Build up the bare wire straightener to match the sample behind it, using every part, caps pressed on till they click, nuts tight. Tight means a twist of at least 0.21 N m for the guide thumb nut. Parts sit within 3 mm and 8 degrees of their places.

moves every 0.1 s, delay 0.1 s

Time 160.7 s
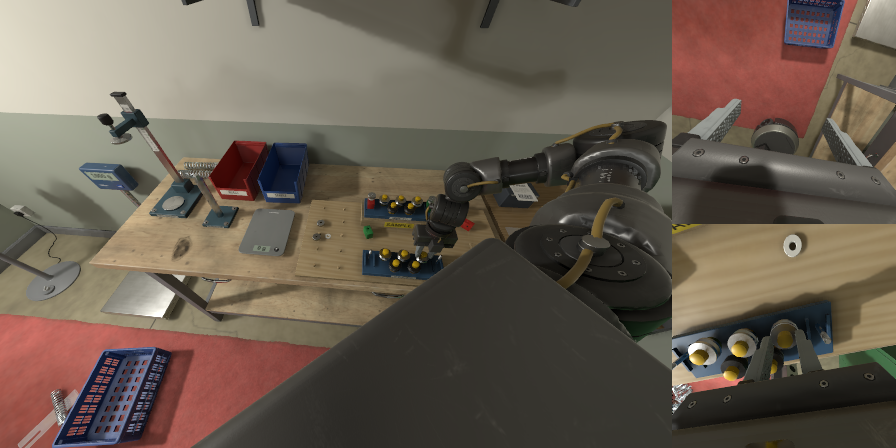C551 R570664347500600500600500490031e618564340 L283629219499600501509499600110e345544211 E468552

R466487526499492500507
R454496534499489500500
R451502537499488500500
R451507537500488500500
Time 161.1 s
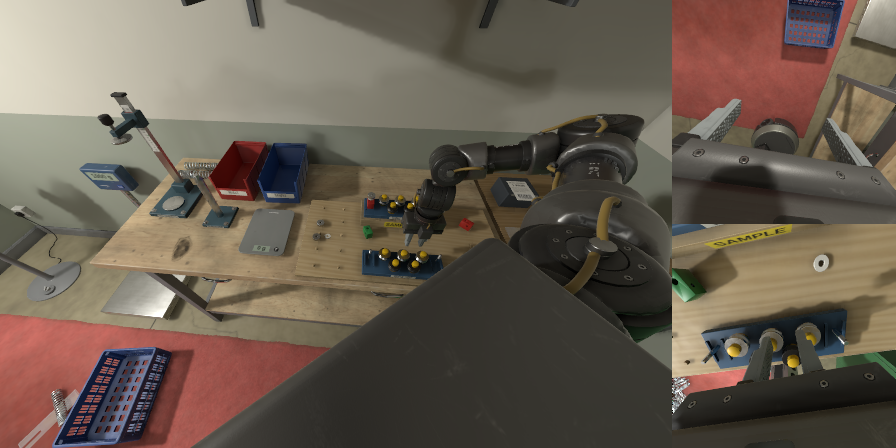C551 R559657355500600500600500499038e610565348 L283629219498600501509499600110e345544212 E468552

R453508536500488500500e463503524
R453510535500488500500e463501522
R454511535501488500500
R461513529501490500500
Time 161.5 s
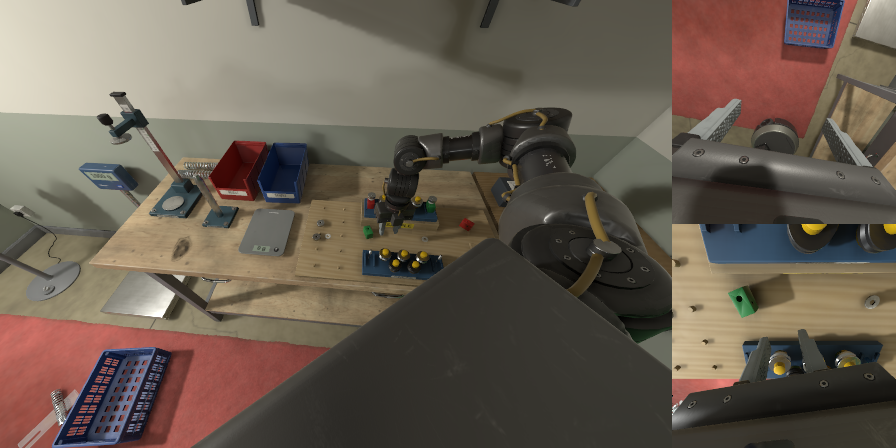C551 R541659368500600499599500515038e592567360 L283629219498600501509499600110e345543211 E468552

R471514522500493500500
R483512513500496500500
R493507507
hold
